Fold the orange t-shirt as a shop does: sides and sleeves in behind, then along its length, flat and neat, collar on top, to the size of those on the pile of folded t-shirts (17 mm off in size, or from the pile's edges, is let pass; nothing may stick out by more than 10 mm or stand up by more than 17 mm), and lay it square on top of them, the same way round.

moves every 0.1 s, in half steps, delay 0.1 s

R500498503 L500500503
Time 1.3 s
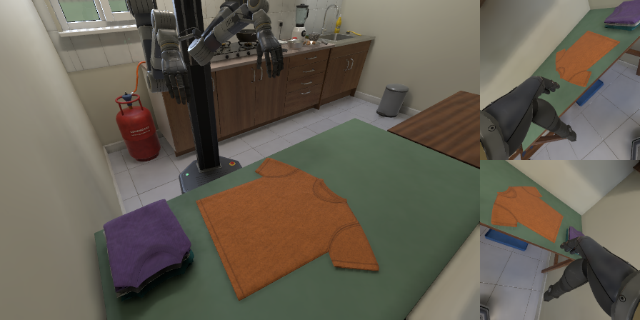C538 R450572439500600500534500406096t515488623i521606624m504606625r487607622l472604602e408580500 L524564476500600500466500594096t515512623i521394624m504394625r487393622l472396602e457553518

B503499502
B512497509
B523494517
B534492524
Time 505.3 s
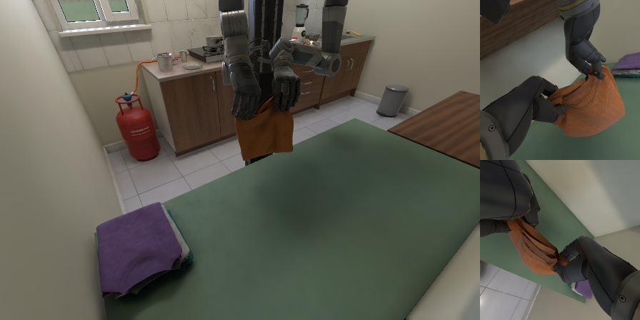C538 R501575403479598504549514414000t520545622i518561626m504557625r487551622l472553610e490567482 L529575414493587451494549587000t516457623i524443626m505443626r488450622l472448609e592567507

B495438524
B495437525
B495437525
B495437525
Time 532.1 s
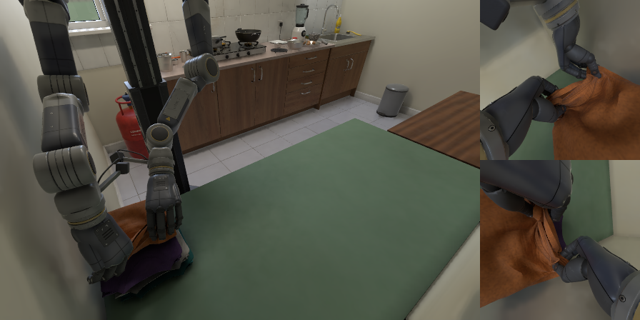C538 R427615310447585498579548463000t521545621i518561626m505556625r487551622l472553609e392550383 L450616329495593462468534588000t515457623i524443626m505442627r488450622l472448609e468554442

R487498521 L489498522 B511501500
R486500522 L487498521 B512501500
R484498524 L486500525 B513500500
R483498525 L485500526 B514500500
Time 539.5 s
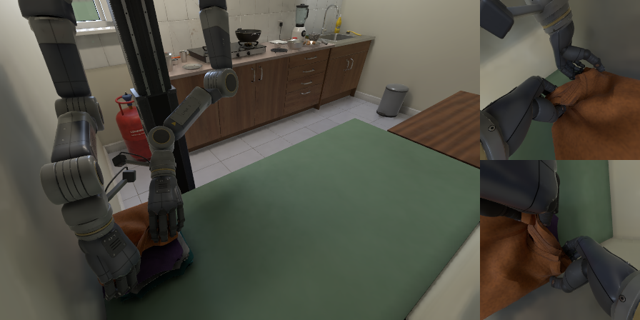C538 R431618307447585498580548463043t515517624i521575625m504576625r487577622l472579610e397563380 L451618329496592462468534588000t515457623i524443626m505442627r488449622l472448609e484563438

R497510503i500506501
R497510503
R496512504i500508501
R496512504
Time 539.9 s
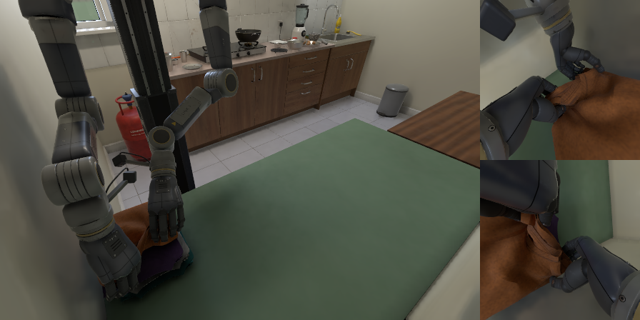C538 R432618306448585498580548463042t515517624i521574625m504576625r487577622l472579610e397563380 L451618329495592462468534588000t515457623i524443626m505442627r488449622l472448609e484563438

R499500501500500500500i501510501 L500500500
R497498503501500501500
Ri501510501
L500500503
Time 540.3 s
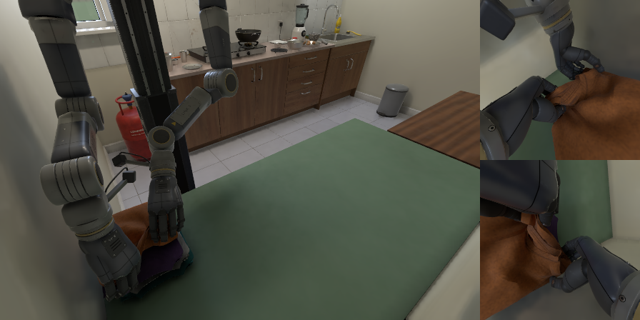C538 R431618306448585498580548464043t515517624i521575625m504576625r487577622l472579610e397563380 L450618328496593462468534588000t515457623i524443626m505442627r488449622l472448609e484563438

hold
hold
R498506506
R498508506
hold
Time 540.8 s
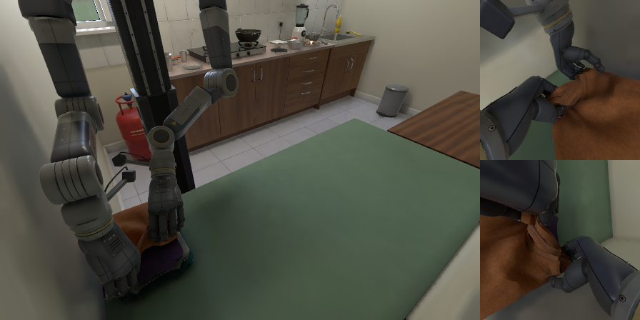C538 R431618306448585498580548463044t515517624i521576626m504576625r487577622l472579610e397563380 L451618329496593462468534588000t515457623i524443626m505442627r488449622l472448609e484563438

R499508504
R500508506 L503502503
R502508507i501509500 L504502504
R503506508 L504500504
R503506508 L506500505
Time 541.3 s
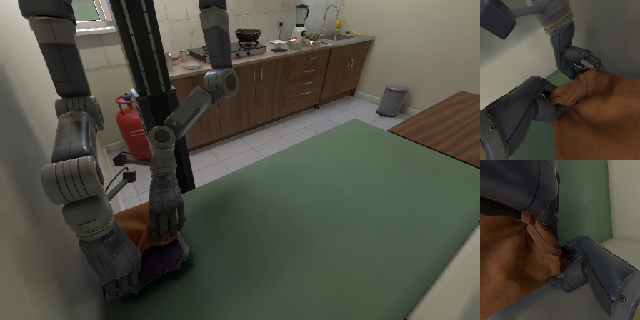C538 R432618306448585498580548463043t515517624i521575625m504576625r487577622l472579610e397563380 L451618329495592462468534588000t515457623i524443626m505442627r488449622l472448609e484563438

R505506510 L506502505
R506506511 L506502505
L506502505
R503506508i501510500 L506500505
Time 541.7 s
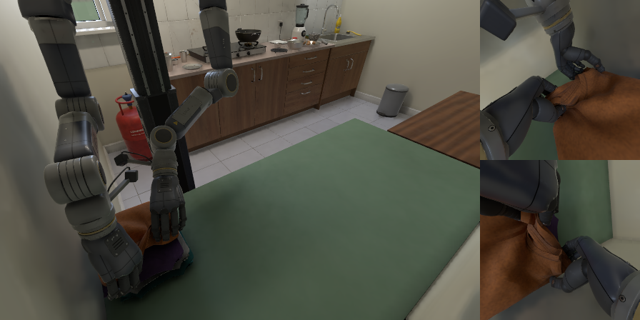C538 R432618307448585498580548463043t515517624i521575625m504576625r487577622l472579610e398563380 L452618329495592462468534588000t515457623i524443626m505442627r488449622l472448609e484563439

R503506508i501511501
Ri502511501
hold
hold
